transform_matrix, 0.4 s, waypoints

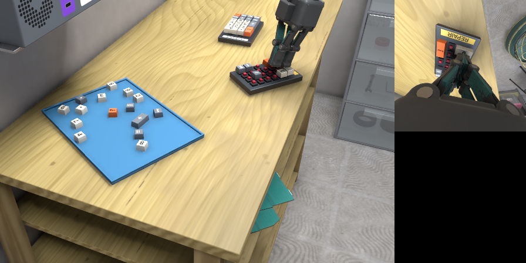R 585 -603 59, 20 17 -97, -65 76 0, 0. Camera 555 317 539, 19 -77 -61, -97 -25 1
matrix: -0.730 -0.654 0.200 0.585 -0.632 0.757 0.167 -0.603 -0.261 -0.005 -0.965 0.059; gripper: 0.000

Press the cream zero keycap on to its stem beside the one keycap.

matrix: -0.729 -0.654 0.201 0.586 -0.632 0.757 0.169 -0.602 -0.263 -0.004 -0.965 0.043
